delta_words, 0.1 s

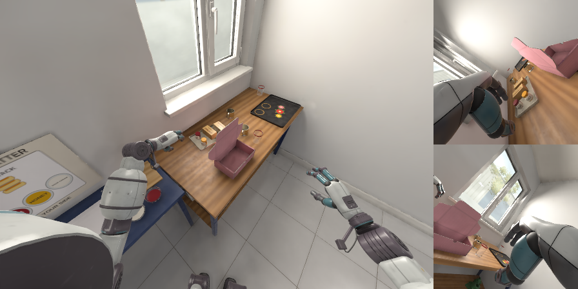R 421 584 292, -12 67 73, -19 -74 64, 74, tips 21 11 153, 30 105 155, 6 105 154. L -235 622 560, 4 85 53, -68 42 -61, 54, tips 22 -21 153, 30 -95 154, 6 -95 155. Base. Head 11 48. Camera 803, 0 75 66, 100 0 0

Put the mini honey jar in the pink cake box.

R right 0 tipaway 0 open 1t500500500i500500500m500500500 L right 32 down 17 away 29 cw 7 tipleft 7t500500500m500501499
